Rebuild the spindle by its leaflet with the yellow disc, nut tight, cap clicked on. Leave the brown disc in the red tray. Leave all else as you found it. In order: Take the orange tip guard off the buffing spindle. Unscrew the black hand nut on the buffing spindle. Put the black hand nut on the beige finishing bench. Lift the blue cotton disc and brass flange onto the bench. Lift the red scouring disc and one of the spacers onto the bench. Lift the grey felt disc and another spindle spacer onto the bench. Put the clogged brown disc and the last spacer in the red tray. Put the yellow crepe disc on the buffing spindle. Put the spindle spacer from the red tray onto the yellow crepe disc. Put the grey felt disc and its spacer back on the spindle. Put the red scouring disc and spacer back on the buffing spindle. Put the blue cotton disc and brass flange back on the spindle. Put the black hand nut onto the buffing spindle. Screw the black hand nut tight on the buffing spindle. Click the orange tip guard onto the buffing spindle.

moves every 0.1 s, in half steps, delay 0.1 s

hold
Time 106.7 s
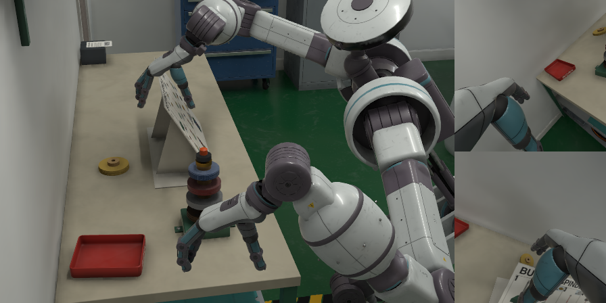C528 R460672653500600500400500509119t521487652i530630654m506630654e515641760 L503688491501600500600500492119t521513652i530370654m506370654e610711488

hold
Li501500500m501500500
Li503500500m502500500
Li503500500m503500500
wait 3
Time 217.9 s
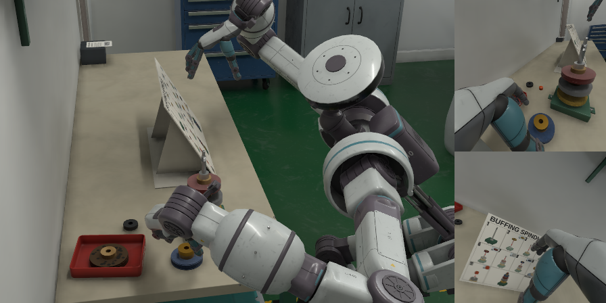C528 R494666694500600500400500509119t521486652i530630654m506630654e531669790 L475719549524591535582500443062t521498653i521386655m509446593e583708482

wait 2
L505516512
L512534524
L514554531
L512560529
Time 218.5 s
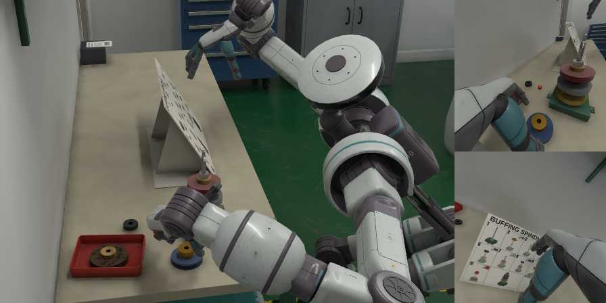C528 R494666693500600500400500509119t521486652i530630654m506630654e531669790 L476722551524591534582500443062t521498653i521386655m509446593e584709482

L510554517e516508496
L504538507t500498500i500501500
L501520502t500495500i500504500
L500508500i500504500
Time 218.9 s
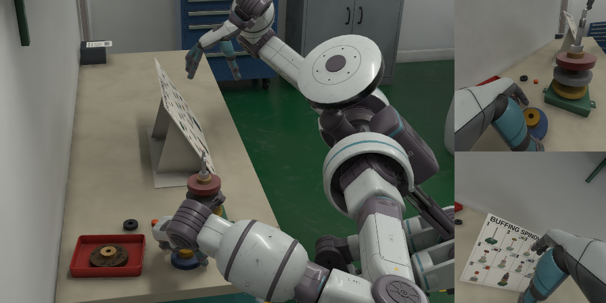C528 R494666693500600500400500509119t521486652i530630654m506630654e531669790 L478732555525591534582500443061t521498653i521386655m509446593e587711481

Lt500495500i500505500
Lt500496500i500505500
Lt500496500i500505500
Lt500501500i500505500
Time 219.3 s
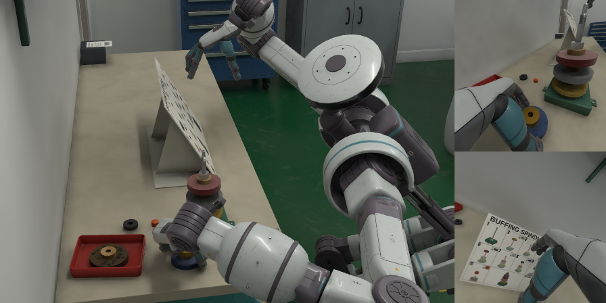C528 R494666693500600500400500509119t521486652i530630654m506630654e531669790 L478733555524591534582500443053t521492653i521392655m509446593e587712481

Lt500501500i500505500
Lt500496500i500503500
Lt500488500i501508500m500500497
Lt501481499i502515499m500501496
Lt501481499i502517499
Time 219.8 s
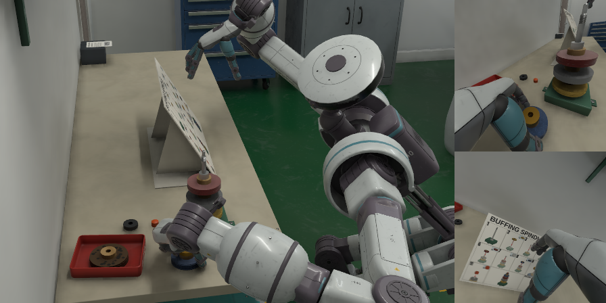C528 R494666693500600500400500509119t521486652i530630654m506630654e531669790 L478733555524591534582500443050t521491653i521396655m509446592e587712481

Lt501481499i502519499m500500496
L500500500t501481499m500500496
L500490500m500500496
L500472500m500500496
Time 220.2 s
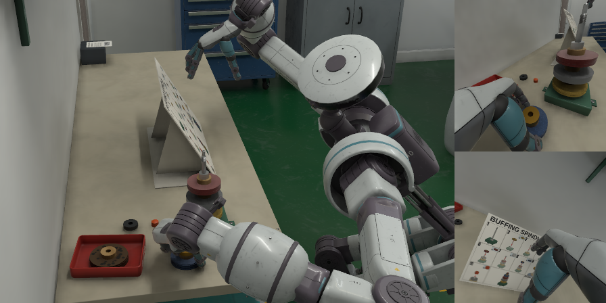C528 R494666693500600500400500509119t521486652i530630654m506630654e531669790 L478733555524591534582500443048t521490653i522397655m509446587e587712481

L504444501
L507416504m500500496
L512398508
L518394511m500499497
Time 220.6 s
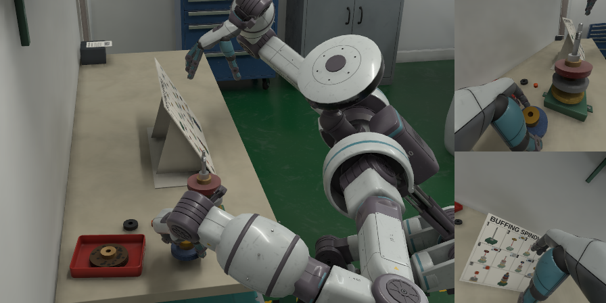C528 R494666693500600500400500509119t521486652i530630654m506630654e531669790 L479723555524591535582500443048t521490653i522397655m509446582e586710482

L525396516
L528398519
L533398524m500499499
L534400527
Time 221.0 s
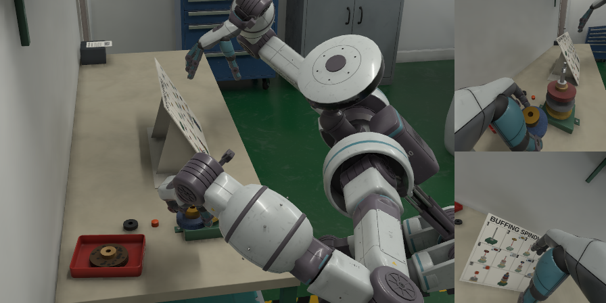C528 R494666693500600500400500509119t521486652i530630654m506630654e531669790 L483702558524591535582500443048t521490653i522397655m509445580e582705482

L532402534
L527406543
L519412556e461450512
L511422570e456444516
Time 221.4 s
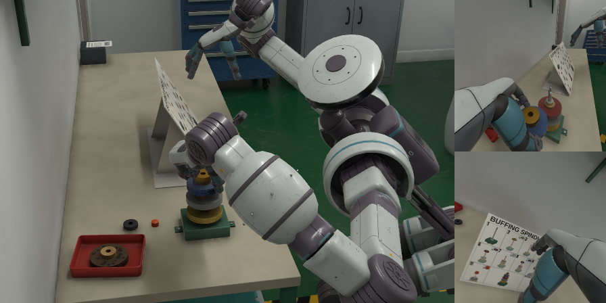C528 R494666693500600500400500509119t521486652i530630654m506630654e531669790 L489682565524591535582500443048t521490653i522397655m509445579e577698483

L501446584e455444518
L491470593e457448519
L487496586e461462518
L485510564
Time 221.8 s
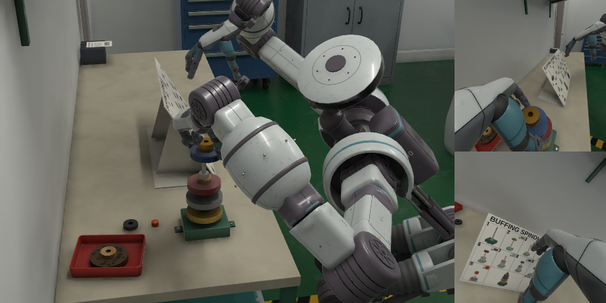C528 R494666693500600500400500509119t521486652i530630654m506630654e531669790 L490670581524591534582500443049t521490653i522397655m509445579e569687486

L489512538
hold
hold
hold
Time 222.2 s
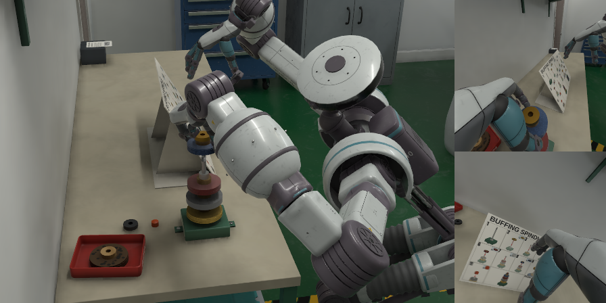C528 R494666693500600500400500509119t521486652i530630654m506630654e531669790 L488672590524591534582500442048t521490653i522397655m509445579e564683488

L500500500t502480499
hold
hold
L500506500
L502516501
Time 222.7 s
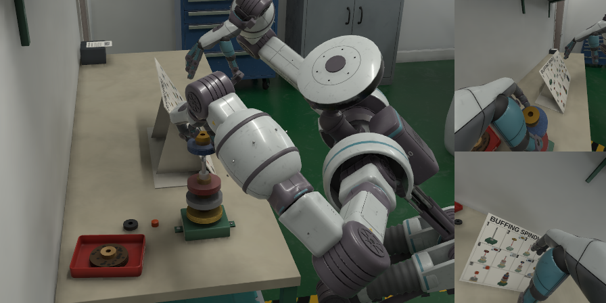C528 R494666693500600500400500509119t521486652i530630654m506630654e531669790 L488672590524591535582500443048t522489653i522396655m509445579e565683488

L502524501
L500526500
L499524498
L501520498
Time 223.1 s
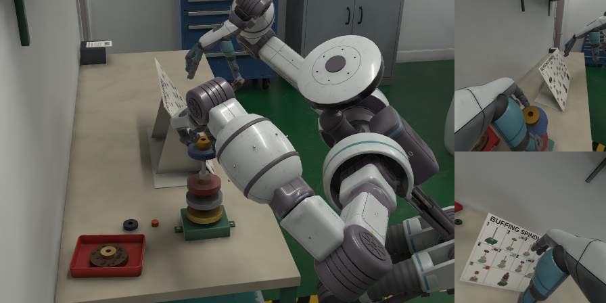C528 R494666693500600500400500509119t521486652i530630654m506630654e531669790 L488676591524591535582500443048t522489653i522396655m509445579e566685488

L500512500
L499506502
hold
hold
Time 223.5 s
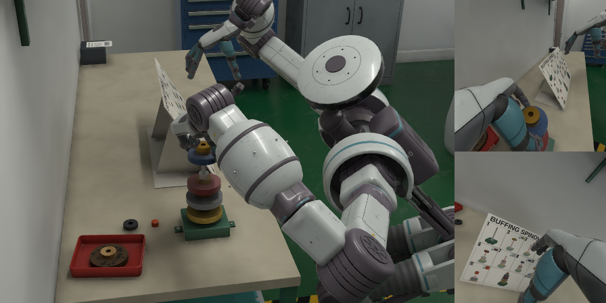C528 R494666693500600500400500509119t521486652i530630654m506630654e531669790 L488679590524591535582500443048t522490653i522397655m509445579e567687487

L500506500
L500514500
L500520500
L500516500
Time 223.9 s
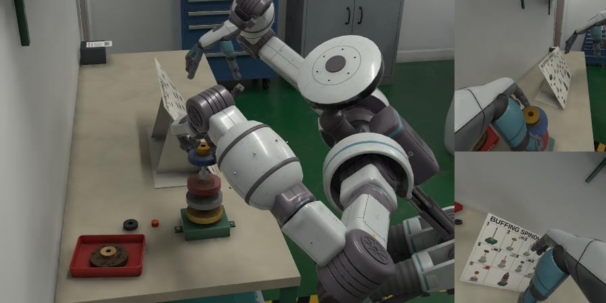C528 R494666693500600500400500509119t521486652i530630654m506630654e531669790 L488681590524591535582500443048t522489653i522397655m509445579e567687487

L500512500
hold
hold
hold
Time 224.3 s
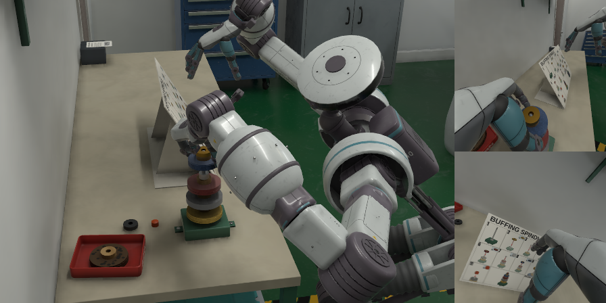C528 R494666693500600500400500509119t521486652i530630654m506630654e531669790 L488683590524591535582500443048t522490653i522397655m509445579e568689486

L499514502
L499530502
L500536500
L500530500t502485499i501514499
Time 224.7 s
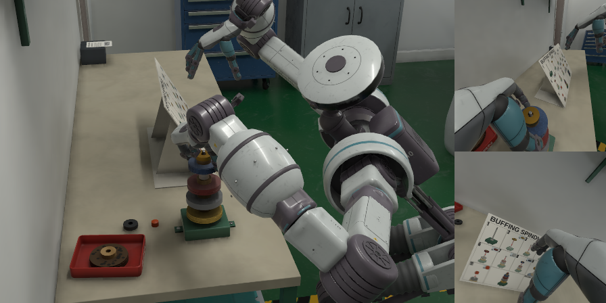C528 R494666693500600500400500509119t521486652i530630654m506630654e531669790 L488687590524591535582500443048t522490653i522397655m509445579e568690486

L499518502t500495500i500505500
L500508500t500501500i500499500
L500502500
Li500499500
Lt500501500i500499500
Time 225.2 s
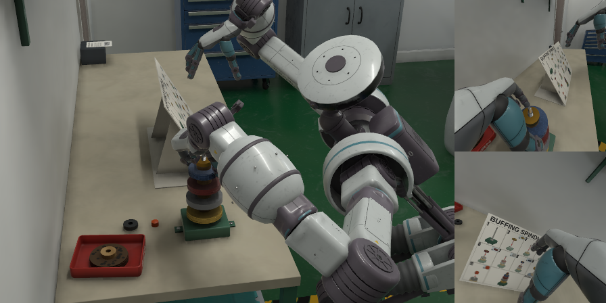C528 R494666693500600500400500509119t521486652i530630654m506630654e531669790 L488690590524591535582500443051t522492653i521395655m509445579e570692485

Lt500503500i500497500
Lt500507500i500492500m500501504
Lt500507500i500492500m500501508
Lt500504500m500502509
Lm500500508
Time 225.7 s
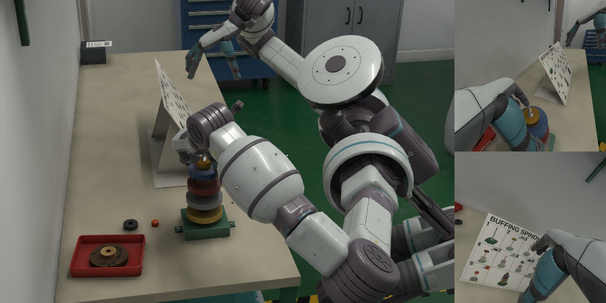C528 R494666693500600500400500509119t521486652i530630654m506630654e531669790 L488690590524591535582500443060t522498653i521388655m509446583e570692485

L491502487498502501500m500500506
L479506473494506507500m500499505
L455520460490512512500t500496500i500503500
L434532456485516514500t500492500i500507500
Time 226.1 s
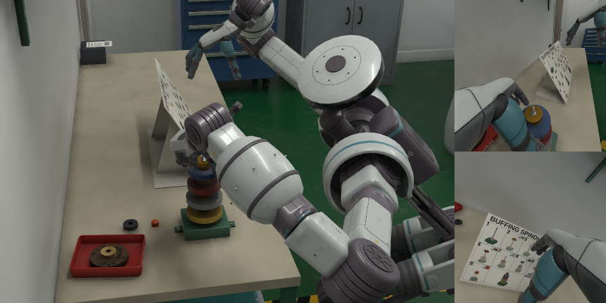C528 R494666694500600500400500509119t521486652i530630654m506630654e531669790 L486691588523592533581500441062t522499653i521386655m509446592e570692485

L420548468483518514500t500489500i500510500
L414554489483518516500t500489500i500511500e454484516
L410562507485518516500t500490500i500511500
L411564513485516516500t499500500i500501500
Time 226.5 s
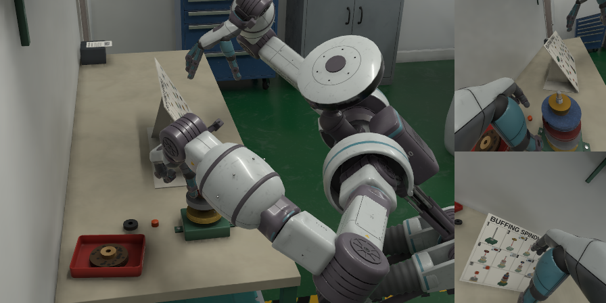C528 R494666693500600500400500509119t521486652i530630654m506630654e531669790 L471699581517596521573502432047t522488653i521396655m509446593e563689488

L413566518485516516500t500494500i501506500m500500498
L414564523484516518500t500501500i500502500m500500499
L416566525485516516500t500497500i500503500
L417562526487514515500t500498500i500503500
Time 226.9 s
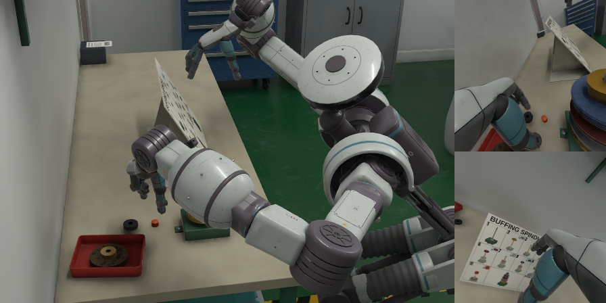C528 R494666693500600500400500509119t521486652i530630654m506630654e531669790 L453713583509599509564501423038t522483653i522403655m509445592e551685493

L434554520490510512500t500490499i501510499m500500498
L454538516493506510500t500499500i499500500m500500501
L474520509496504507500t500499500i499497500e483506508
Lt500503500
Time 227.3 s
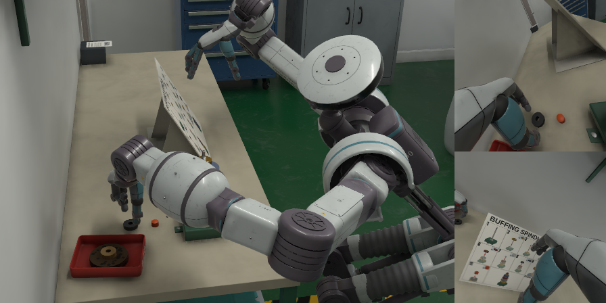C528 R494666694500600500400500509119t521486652i530630654m506630654e531669790 L439723587502600501558499419030t522478653i522409654m509446591e541682498

hold
hold
hold
hold
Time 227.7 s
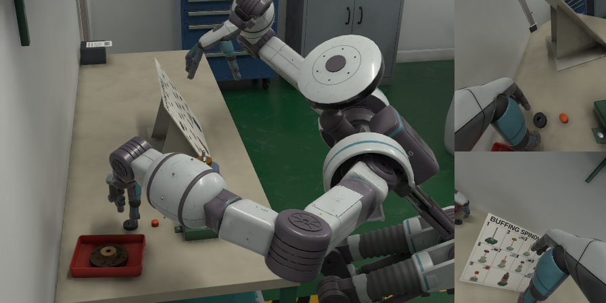C528 R494666693500600500400500509119t521486652i530630654m506630654e531669790 L438724587500600500557500418035t522480653i521404655m509446593e540683499

hold
L502510509
L504522516
L504534516
L503538511
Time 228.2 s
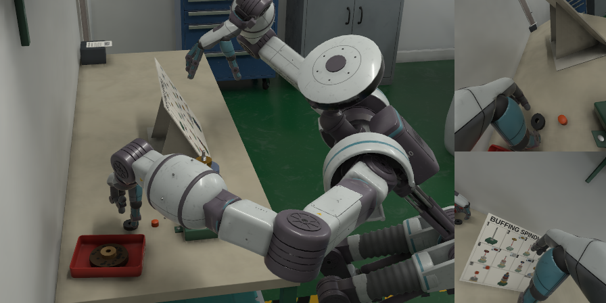C528 R494666693500600500400500509119t521486652i530630654m506630654e531669790 L438727589500600500557500418035t522480653i521404655m509446593e540683499

L502534507
L501526502t500497500i500502500
L500514500t500494500i501506500
L500506500
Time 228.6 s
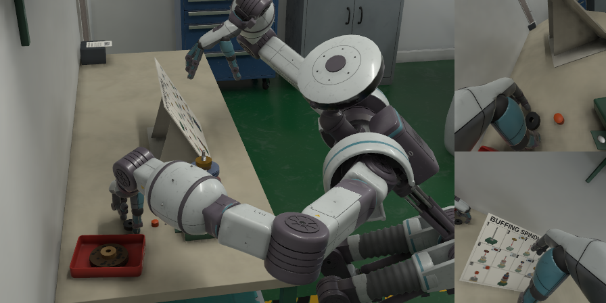C528 R494666693500600500400500509119t521486652i530630654m506630654e531669790 L438733590500600500557500418033t522479653i521405655m509446593e539685499

Lt500496500i501506500
Lt500497500i501506500
L500504500500500500500t500497500
Lt500497500i501506500
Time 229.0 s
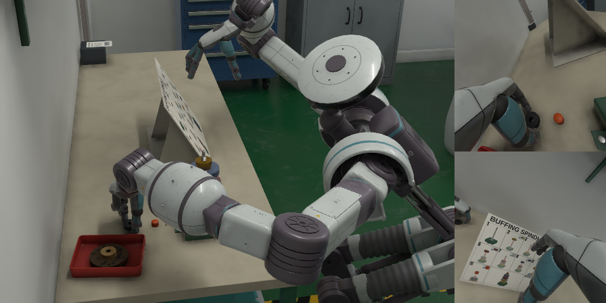C528 R494666693500600500400500509119t521486652i530630654m506630654e531669790 L438733590500600500557500418025t522474653i522411655m509446593e540685499

Lt499496500i500506500
Li500506500
L501504498t500501500i500502500
L501504498t501494499i501508498m500500499
Lt501487497i502514496m500501496
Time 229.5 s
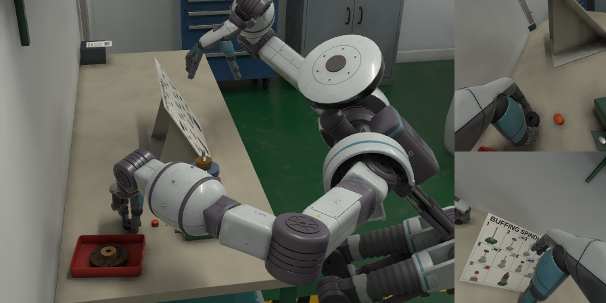C528 R494666694500600500400500509119t521486652i530630654m506630654e531669790 L438733591500600500557501418021t521472653i522414655m509446593e540685499

Lt502482496i503518495
Lm500500496
Lt501483496m500500496
Li502517496m500500496
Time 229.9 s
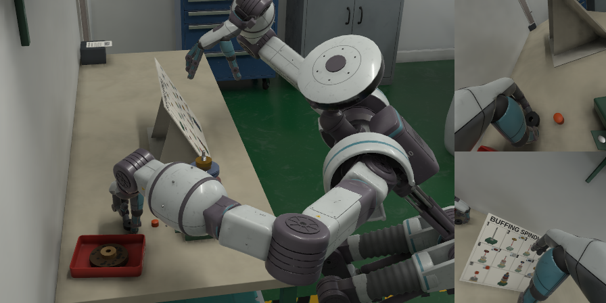C528 R494666693500600500400500509119t521486652i530630654m506630654e531669790 L438733590500600500557500418018t522470653i523416654m509446589e540685499

L502492501500498500500m500500496
L504474499500494500500
L512446495498486499500m500500496
L527420493498478499500
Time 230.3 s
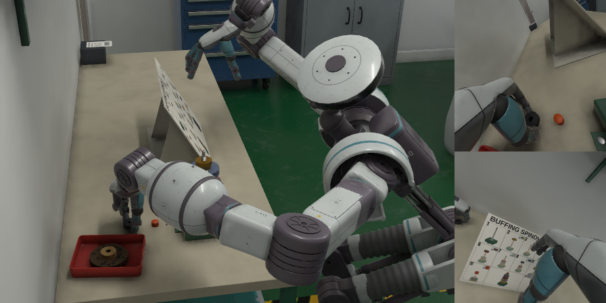C528 R494666693500600500400500509119t521486652i530630654m506630654e531669790 L439732590500600501559500419018t522470653i523416655m509446584e540684498

L540404491500474500500m500500496e536482485
L550402487500472500500e538486484
L553406484500470500500m500499498
L554408485498468499500
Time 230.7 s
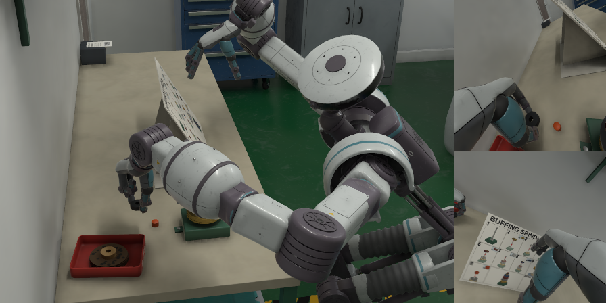C528 R494666694500600500400500509119t521486652i530630654m506630654e531669790 L446714588500600500572500430018t522470653i523416655m509446580e547681496

L558408486498468499500
L560408486498468499500
L562410487500468500500
L565414490501468498500e521480498
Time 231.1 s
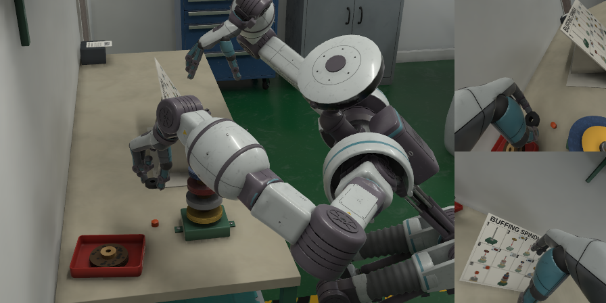C528 R494666693500600500400500509119t521486652i530630654m506630654e531669790 L457695586499600500585501448019t522470653i523416655m509445579e555677493

L570418495499468498500
L577424502499468498500
L583436514498466499500
L588454526498466499500
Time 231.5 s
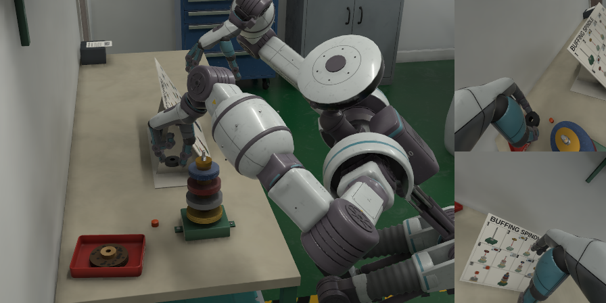C528 R494666693500600500400500509119t521486652i530630654m506630654e531669790 L471679584499600501595501469019t522470653i523416655m509445579e560673493

L580474532499472498500
L560490530499478498500e499474510
L536498521499486498500
L516502511
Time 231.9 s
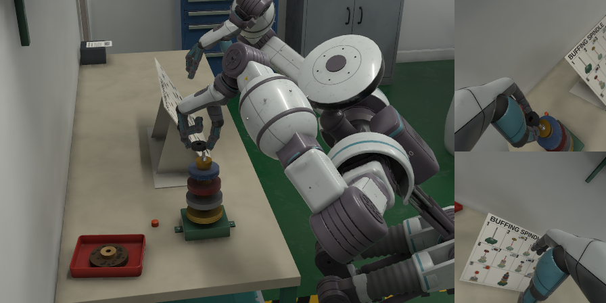C528 R494666694500600500400500509119t521486652i530630654m506630654e531669790 L487672590499600501599501489019t522470653i523416655m509445579e563667494

hold
L500500500
hold
hold
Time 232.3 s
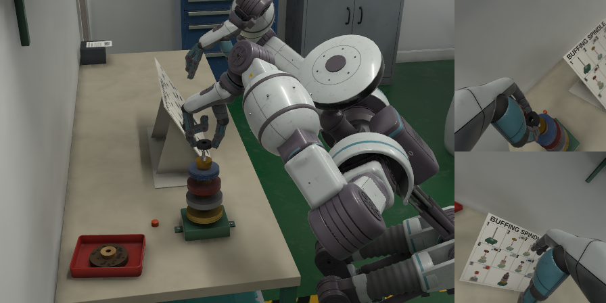C528 R494666693500600500400500509119t521486652i530630654m506630654e531669790 L489672591500600500600500492019t522470653i523416655m509445579e562665494

hold
hold
L500510500
L499518502
L499526502
